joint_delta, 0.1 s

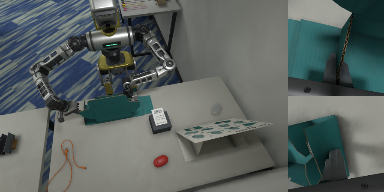R joints 38 67 -40 101 97 -80 27, 412 -286 60, 2 47 -88, -4 -88 -47, 0. L joints 76 24 -96 109 53 -81 87, 430 39 17, 36 -1 -93, -5 -100 0, 3. Torso joints 421. Base. Camera 943 12 979, -52 12 -84, 24 97 0

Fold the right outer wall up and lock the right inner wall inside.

R540483499526487464555500 L488495492486496513497501 T499 B500500500
